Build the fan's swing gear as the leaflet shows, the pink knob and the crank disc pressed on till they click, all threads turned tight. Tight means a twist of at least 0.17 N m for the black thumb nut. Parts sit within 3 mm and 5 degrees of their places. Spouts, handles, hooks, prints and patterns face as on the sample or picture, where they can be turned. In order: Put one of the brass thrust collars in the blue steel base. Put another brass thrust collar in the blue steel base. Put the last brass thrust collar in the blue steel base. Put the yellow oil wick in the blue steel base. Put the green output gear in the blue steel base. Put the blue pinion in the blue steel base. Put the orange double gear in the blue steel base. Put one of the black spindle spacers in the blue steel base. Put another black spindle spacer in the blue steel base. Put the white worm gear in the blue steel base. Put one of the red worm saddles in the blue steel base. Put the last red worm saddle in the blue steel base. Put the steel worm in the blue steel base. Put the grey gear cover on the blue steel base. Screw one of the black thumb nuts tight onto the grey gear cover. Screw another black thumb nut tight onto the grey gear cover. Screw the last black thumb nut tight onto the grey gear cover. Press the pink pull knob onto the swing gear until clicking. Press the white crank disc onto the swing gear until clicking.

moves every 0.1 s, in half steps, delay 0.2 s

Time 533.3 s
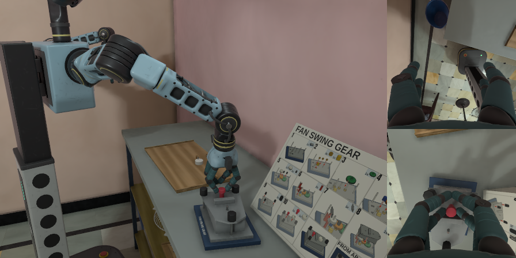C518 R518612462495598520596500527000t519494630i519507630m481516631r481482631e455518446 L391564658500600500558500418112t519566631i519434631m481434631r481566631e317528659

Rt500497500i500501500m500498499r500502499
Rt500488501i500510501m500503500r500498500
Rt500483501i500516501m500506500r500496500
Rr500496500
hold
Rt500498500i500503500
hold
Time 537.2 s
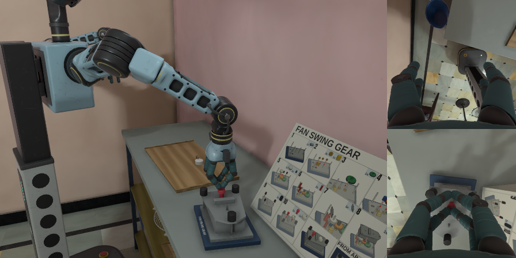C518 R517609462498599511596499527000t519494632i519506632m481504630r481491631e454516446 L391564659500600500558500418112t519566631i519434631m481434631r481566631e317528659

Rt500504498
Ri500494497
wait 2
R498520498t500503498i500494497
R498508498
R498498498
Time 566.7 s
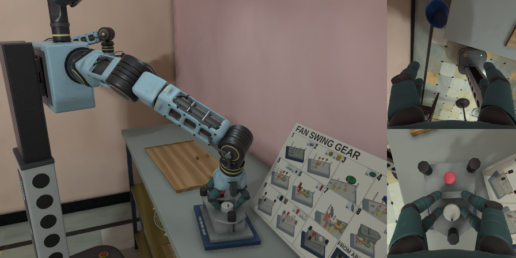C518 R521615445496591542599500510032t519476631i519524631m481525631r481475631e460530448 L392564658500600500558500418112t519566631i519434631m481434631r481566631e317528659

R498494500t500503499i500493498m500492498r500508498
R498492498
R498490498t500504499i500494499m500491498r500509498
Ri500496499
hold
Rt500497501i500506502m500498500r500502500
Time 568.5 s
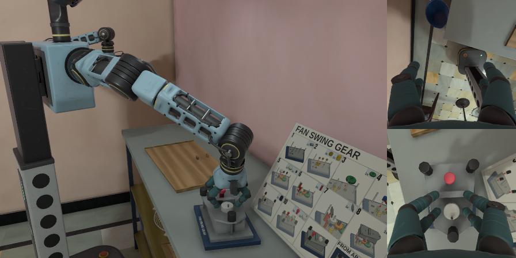C518 R521613445496591542599500510043t519470631i519530631m481530631r481470631e459530447 L392564658500600500558500418112t519566631i519434631m481434631r481566631e317528659

hold
R498482500
R496464501
R483438497
R466422490
R435414479
R409418467e418420470
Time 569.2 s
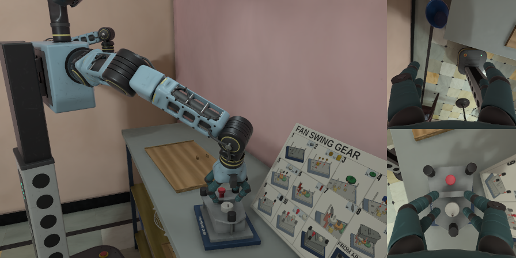C518 R520609445496591542599500510044t519470631i519530631m481530631r481470631e458527446 L392564658500600500558500418112t519566631i519434631m481434631r481566631e317528659

R390430462e399432467
R385444459e389456467
R401460467e404478472
R424474475e428488482
R455486486e460496491
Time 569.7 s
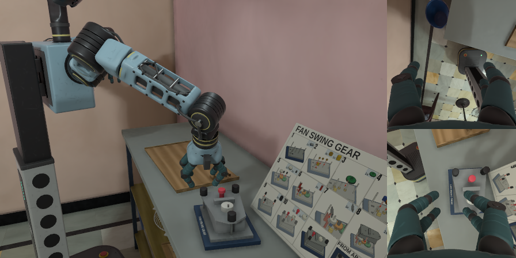C518 R502593438497591541600499510044t519470631i519530631m481530631r481470631e442511441 L391564658500600500558500418112t519566631i519434631m481434631r481566631e317528659

hold
R491496497
hold
hold
hold
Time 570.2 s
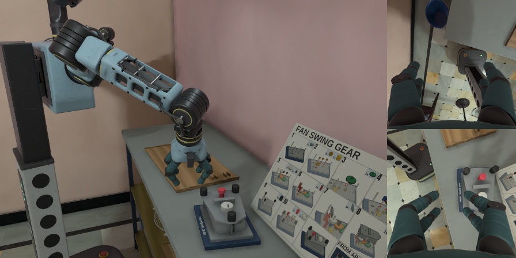C518 R495591436496591542600500510044t519470631i519530631m481530631r481470631e432510439 L391564658500600500558500418112t519566631i519434631m481434631r481566631e317528659

hold
hold
hold
hold
hold
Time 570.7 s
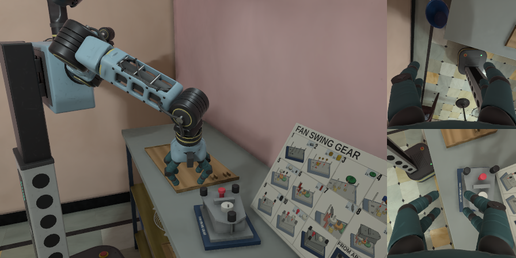C518 R495591435496591542599500510044t519470631i519530631m481530631r481470631e432510439 L391564658500600500558500418112t519566631i519434631m481434631r481566631e317528659

hold
hold
hold
hold
hold
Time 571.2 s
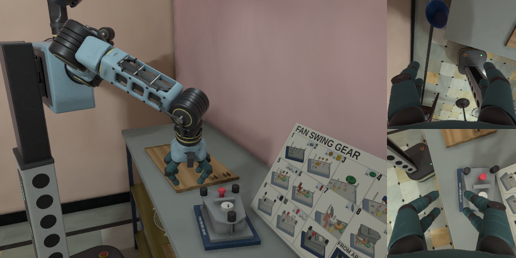C518 R495591435496591542599500510044t519470631i519530631m481530631r481470631e432510439 L391564658500600500558500418112t519566631i519434631m481434631r481566631e317528659

done
